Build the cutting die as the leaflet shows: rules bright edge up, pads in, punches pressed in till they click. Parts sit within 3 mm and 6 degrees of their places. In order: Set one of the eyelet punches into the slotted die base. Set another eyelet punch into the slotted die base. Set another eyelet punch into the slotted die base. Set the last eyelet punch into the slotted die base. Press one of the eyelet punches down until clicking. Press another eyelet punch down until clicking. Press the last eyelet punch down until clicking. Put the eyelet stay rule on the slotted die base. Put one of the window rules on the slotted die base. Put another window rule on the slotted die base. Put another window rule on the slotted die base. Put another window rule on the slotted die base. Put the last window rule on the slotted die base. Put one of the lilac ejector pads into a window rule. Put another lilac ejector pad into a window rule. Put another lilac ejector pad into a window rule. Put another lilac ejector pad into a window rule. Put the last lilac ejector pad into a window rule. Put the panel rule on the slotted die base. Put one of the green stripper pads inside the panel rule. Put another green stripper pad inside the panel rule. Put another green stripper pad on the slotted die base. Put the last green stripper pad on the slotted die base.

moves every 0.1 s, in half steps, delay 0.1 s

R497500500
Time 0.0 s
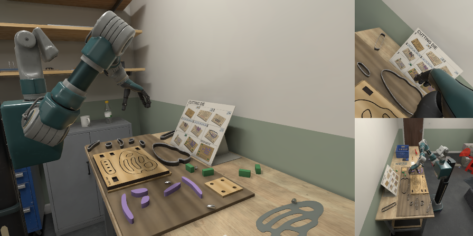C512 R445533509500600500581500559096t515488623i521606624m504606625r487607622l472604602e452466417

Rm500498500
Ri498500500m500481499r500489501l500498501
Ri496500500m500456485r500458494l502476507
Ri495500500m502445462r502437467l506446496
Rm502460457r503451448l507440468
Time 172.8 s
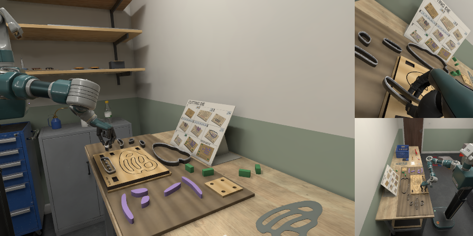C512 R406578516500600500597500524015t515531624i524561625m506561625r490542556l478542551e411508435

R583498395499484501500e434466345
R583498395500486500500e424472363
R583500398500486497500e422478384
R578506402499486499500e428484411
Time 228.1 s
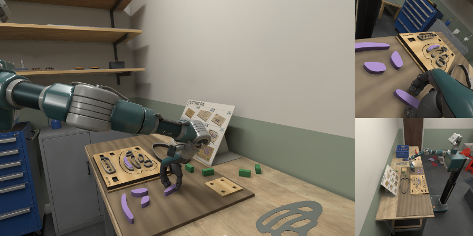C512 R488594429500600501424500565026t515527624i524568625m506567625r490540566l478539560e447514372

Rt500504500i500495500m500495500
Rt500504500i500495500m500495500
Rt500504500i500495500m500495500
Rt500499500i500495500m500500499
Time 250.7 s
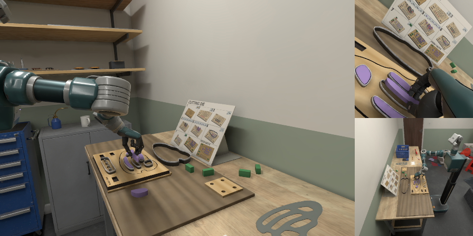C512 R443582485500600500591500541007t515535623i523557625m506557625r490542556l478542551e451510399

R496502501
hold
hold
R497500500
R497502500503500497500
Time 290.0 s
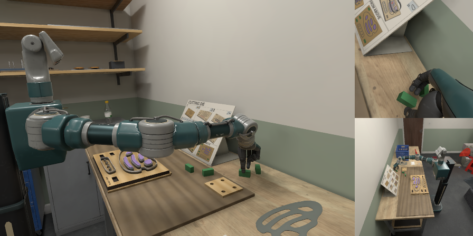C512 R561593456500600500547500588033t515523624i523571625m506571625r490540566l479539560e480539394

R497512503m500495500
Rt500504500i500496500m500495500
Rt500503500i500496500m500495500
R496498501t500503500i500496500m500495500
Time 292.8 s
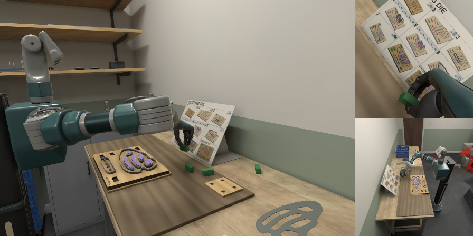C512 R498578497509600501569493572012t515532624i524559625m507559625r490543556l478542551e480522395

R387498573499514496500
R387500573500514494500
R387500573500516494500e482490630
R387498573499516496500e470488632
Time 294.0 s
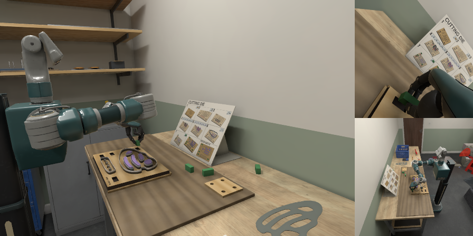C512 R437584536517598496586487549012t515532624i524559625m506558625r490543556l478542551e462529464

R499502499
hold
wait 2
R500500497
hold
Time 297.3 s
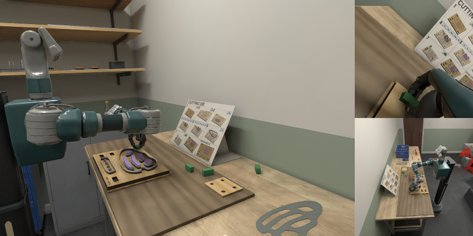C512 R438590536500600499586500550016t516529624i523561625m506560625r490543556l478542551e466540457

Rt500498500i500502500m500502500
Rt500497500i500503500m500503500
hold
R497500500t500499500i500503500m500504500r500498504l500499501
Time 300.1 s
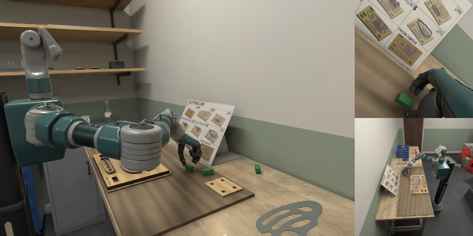C512 R505588468500600500587500549033t515523624i523571625m506570625r490541566l479539560e473537372

hold
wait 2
R497498503
R496498504
hold
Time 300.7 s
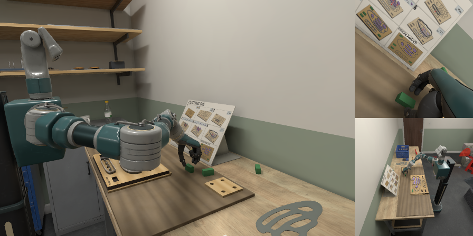C512 R505588468500600500587500549033t515523624i523571625m506570625r490541566l479539560e473537373

hold
hold
R497508503t500499500i500501500m500501500
R496516504t500502500i500499500m500498500
R494518503t500504500i500496500m500496500
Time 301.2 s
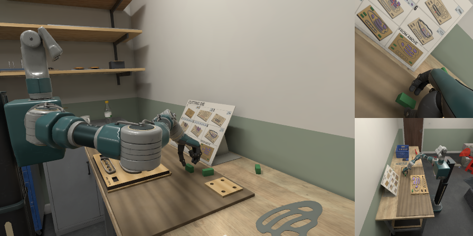C512 R505589469500600500587500549034t515522624i523571625m506571625r490541566l479539560e473538373

R496512501
R497506500t500504500i500496500m500495500
R497502500t500504500i500496500m500496500
Rm500495500
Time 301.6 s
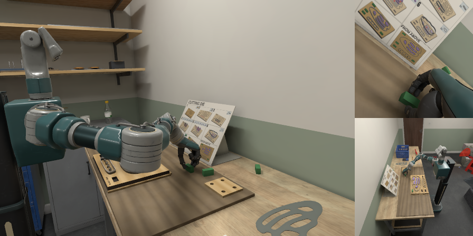C512 R504592469500600500587500549024t515527624i523566625m506565625r490541566l479539560e473539373

Rt500503500i500496500m500495500
Rt500503500i500496500m500495500
Rt500504500i500496500m500495500
Rt500499500i500496500m500501500
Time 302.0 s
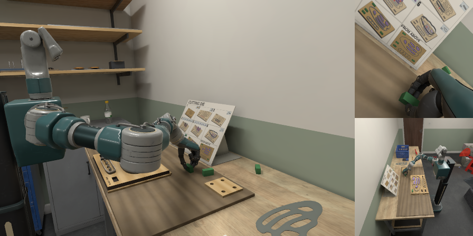C512 R504592469500600500587500549016t515530624i523562625m506560626r490541566l479539560e473539373

Rt500501500i500501500m500499499
Rt501509498i500498499m500495498r500500499l500501499
Rt501516495i499495498m499492497r500500497l500500497
R497494500t502519494i499491497m499491496l501500497
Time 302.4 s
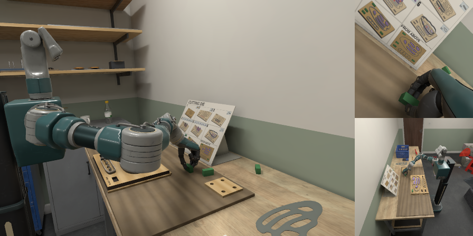C512 R504592469500600500587500549014t515531624i524561625m507560625r490541566l479539559e473539373

R496468501t501517494m499491496r500500497l501500497
R490440507m500490496r500500497l501501497
R461432523500500503500e509474516
R425442543500498506500r500500497l500500498e517474536
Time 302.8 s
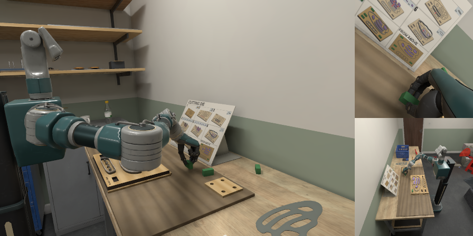C512 R504586469500600500587499549012t516533624i524560625m506559625r490541562l479539556e473537373

R399464556501498504500l500500498e521484552
R388486561501500504500r500501497l500500498e523498563
R383498563501500507500e523502580
R382502564501500507500r500501498l500501498e523502588
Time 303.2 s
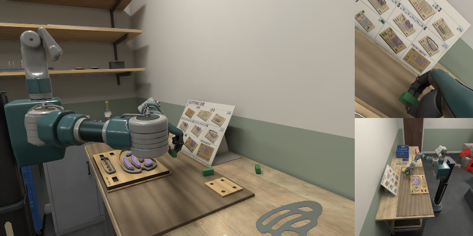C512 R482578481496600501587502549012t516533624i524560625m507559625r490541558l479540553e479534388

R382500564501500507500
R381498563501498507500r499501498
R382498564501498507500
R382500564501500507500
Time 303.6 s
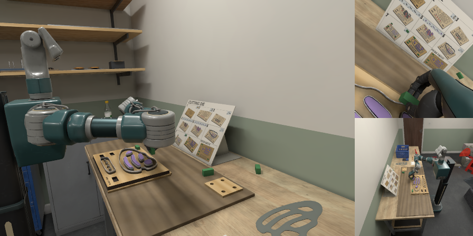C512 R457578494491600502586507550012t516533624i524560625m507559625r490542556l479541551e481535412

R382500564501500507500e485502627
R382500564503500506500e476470627
R383498563503500506500e465444623
R385500561501500507500e452454619
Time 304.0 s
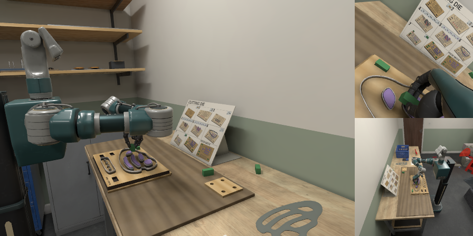C512 R432578507487599503586510550012t516533624i524560625m507559625r490542556l478541551e476530439

R391504559e447480610
R402516551501498504500e449498592
R434524535501498504500e461504558
R464538517e482514528
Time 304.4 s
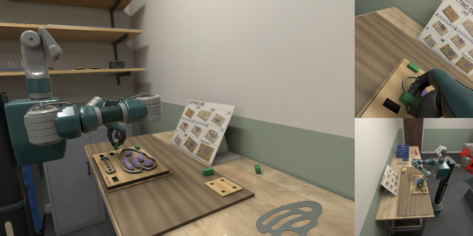C512 R410580518483598504585513550012t516533624i524560625m507559625r490542556l478541551e465527459

R487526504e491514511
Re499504501
hold
R497498500
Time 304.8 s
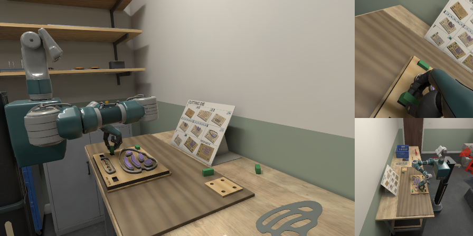C512 R407585520482598503585514550012t516533624i524560625m507559625r490542556l478541551e464529461

hold
R497504500500496500500
R499508499499492501500
R499510499
R501510499
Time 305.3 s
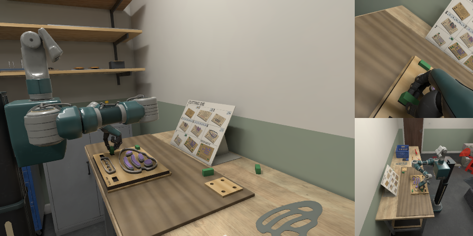C512 R407586519481598502583515553012t516533624i524560625m507559625r490542556l478541551e465529460

R501506499499500499500
R502502496500500497500
R496500496503502486500
R492502497504502475500e476500533
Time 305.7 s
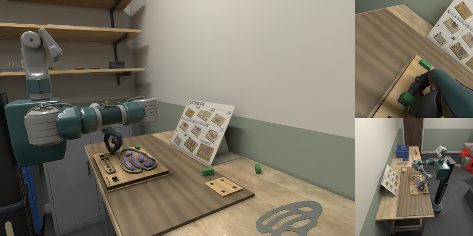C512 R408587519483599502584513553012t516533624i524560625m507559625r490542556l478541551e464529461

R486504502497502476500e469514540
R489506505488502481500e471512536
R493506504489500488500e479508522
R499506501e491504508
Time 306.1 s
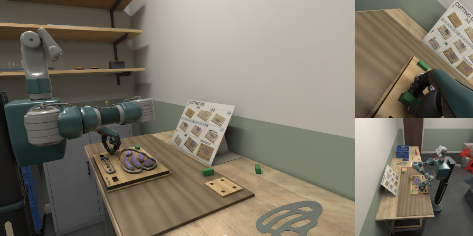C512 R407588520499600499585502552012t516533624i524560625m507559625r490542556l478541551e458531468

R499508499e500506500
R499508499e501504499
Re500498500
hold
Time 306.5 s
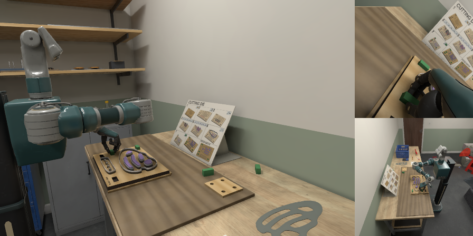C512 R407589519500600498585501552012t516533624i524560625m507559625r490542556l478541551e458531468

hold
Rt501516495m499490495r500501500l500501500
hold
hold
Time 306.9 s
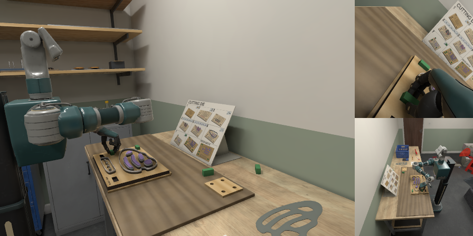C512 R407589519500600498585501552012t516532624i524560625m507559625r490543556l478541551e458531468

R499500499
hold
hold
R499500499t500509498i499496499m500494498
R499498499t500501500i500499500m500499500
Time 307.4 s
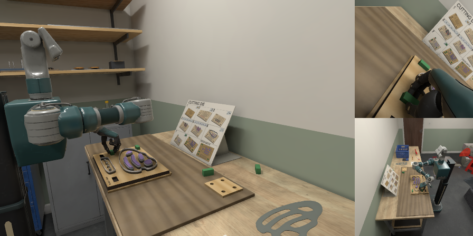C512 R407589519500600498585501552013t515532624i524560625m507559625r490543556l478542551e458531468

Rt500499500i500501500m500501500
Rt500499500i500502500m500502500
Rt500499500i500502500
Rt500498500i500503500m500502500
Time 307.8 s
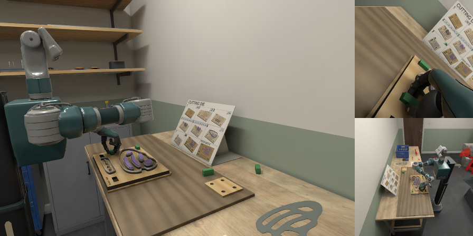C512 R407589519500600498585501552017t515530624i524562625m507561626r490543556l478542551e458531468

Rt500497500i500503500m500503500
Rt500498500m500503500r500500501l500500501
Rm500504500r500498503l501498503
Ri500501500r500497504l501497504
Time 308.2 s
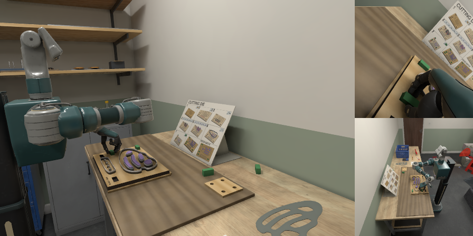C512 R407589519500600498585501552023t515527624i524565625m507565626r490542557l478541552e458531468

R499494499t500499500i500502500m500503500r500497504l501497504
R504470496t500496500i500505500m500505500r500499506l500499505
R516446493500502500500l500501503
R553446480501508501500t500497500l500501503e540450452
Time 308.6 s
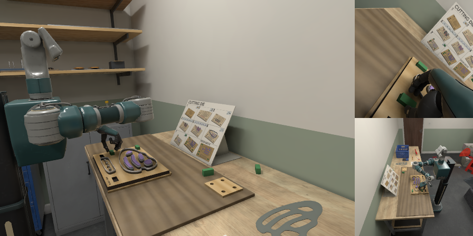C512 R408583519500600498585501552031t515524624i524569625m507570626r490540564l478539558e459528467

R592462466504514502500r500500502e556426420
R616480457506516503500i500501500r500500501e563430394
R622492454506518503500e562466385
R625498454506518503500e555498383
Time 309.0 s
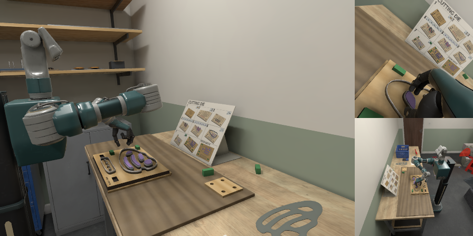C512 R431578511498600502591501542033t515523624i524571625m507571626r490540566l478539559e472516446

R625500454504518502500e545506384
R623500456506518500500e533506386
R622500457506518500500e525510389
R622500457506518500500e518516393
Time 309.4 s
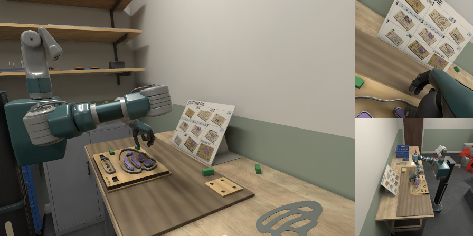C512 R458578502497600506595501530033t515523624i524571625m507571626r490540566l478539559e480518422

R623500456506518500500e510524400
R623500456506518500500e504522408
R623500456506518500500e498512419
R622500457504516499500
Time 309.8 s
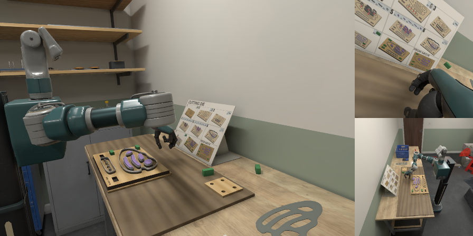C512 R485578493496599511599502517033t515523624i524571625m507571626r490540566l478539559e481522402

R622498457506518497500
R622498457507518499500
R620500456507518499500
R620500456507518499500e495506474
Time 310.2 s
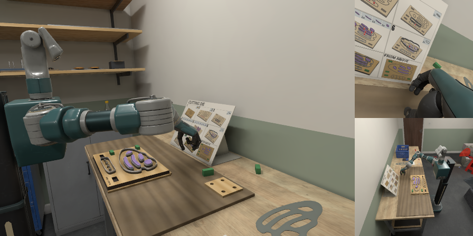C512 R512578484498599516600501504033t515523624i524571625m507571626r490540566l478539559e480524392

R620500456506518497500e496500484
R622498457506518497500
R620498459506518497500
R620498459506518497500
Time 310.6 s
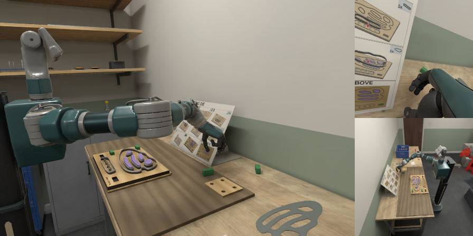C512 R539579475501598520600501491033t515523624i524571625m507571626r490540566l478539559e479526391

R620498459506518497500
R620498459506518497500
R616504460506516497500e508514555
R599526468506514497500e508518564
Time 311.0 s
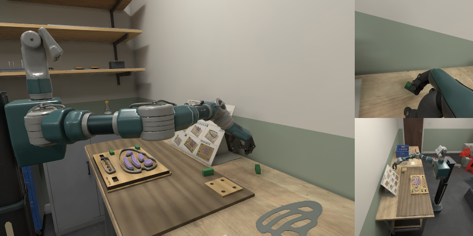C512 R566579466504597524598501479033t515523624i524571625m507571626r490540566l478539559e481528399

R576548476503512497500
R540558487502508496500
R510552499
R496530504
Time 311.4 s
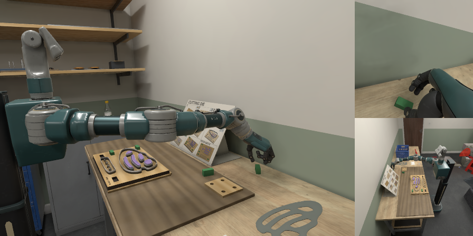C512 R577590463507597525596500473033t515523624i524571625m507571626r490540566l478539559e481534408

R494510503
R494500503
hold
hold
hold
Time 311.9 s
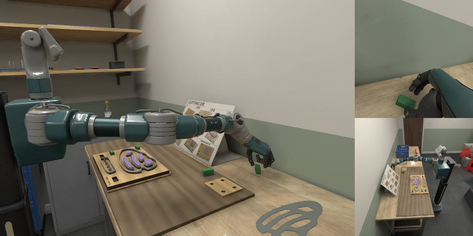C512 R577591463507597525596500473033t515523624i524571625m507571626r490540566l478539559e481535408

R494496503
R493496504
hold
hold
hold
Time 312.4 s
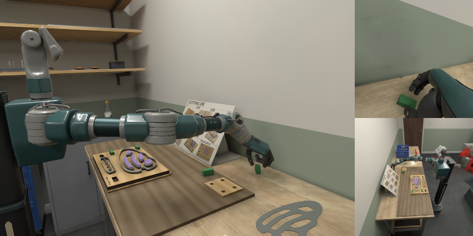C512 R577591463507597525596500473033t515523624i524571625m507571626r490540566l478539559e481535408

R498510504494498505500
R500520508488496511500t500503500i500498500m500496499
R497524511t500505500i500496500m500494499
R496518504496500504500t500505500i500496500
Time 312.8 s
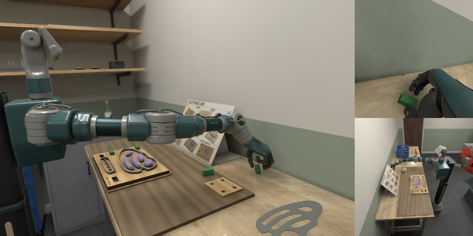C512 R577595465502598520597503475028t515526624i524569625m507568625r490540566l478539559e481537416

R496508496499500501500t500505500i500496500m500495500
Rt500504500i500496500m500496500
R494498500t500504500i500496500m500496500
Rt500504500i500496500m500496500
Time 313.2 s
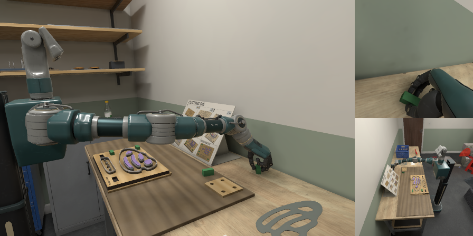C512 R577596464501598520597504475018t515531625i524564625m507562625r490540566l478539559e481538417

Rt499500500i500496500m499500500
Rt500499500i500495500
Rt500504499i499499500m500498500
Rt501513497i499497499m500494499r500501498l501500499
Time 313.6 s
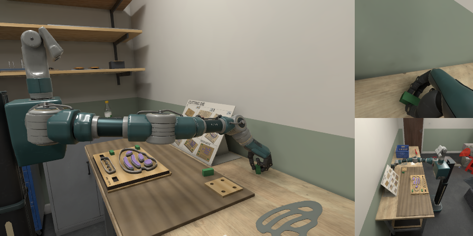C512 R577596464501598520597504475016t515530625i524561626m506562625r490540566l478539559e481538417

Rt502519494i499494498m500492497r500500497l501500497
Rt502520493i499492497m499491496r500500497
Ri498491497m499490496r500500497l501500497
Rr500500497
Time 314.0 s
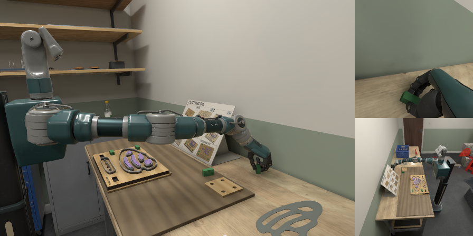C512 R577596464501598520597504475012t515534624i524561625m506561625r490540562l479539556e481538417

Rm500490496r500500497l500500498
Rr500500497l500500498
hold
Rr500501498l500501498
hold
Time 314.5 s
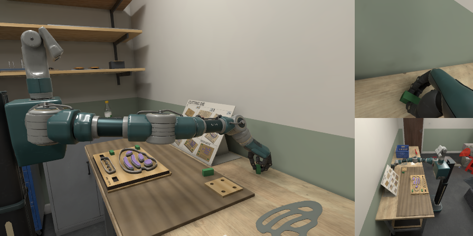C512 R577596464501598520597504475012t515534624i523561625m507561625r490540558l479540553e481538417

hold
R494468500r500501498l500501499
R490436501
R470414506500496500500
R444416514500494500500t501517494m499490495r499502499l500501499
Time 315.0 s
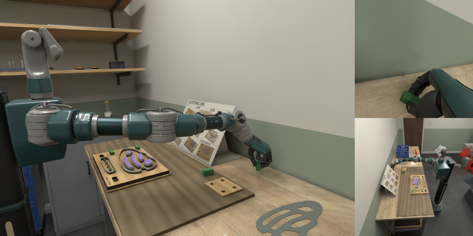C512 R577590464501598520597504475012t515534624i523561625m507561625r490541557l478541552e481535415

R413442524501490501500e497460426
R390474532500486503500
R376494534498484504500
R371498538500484503500
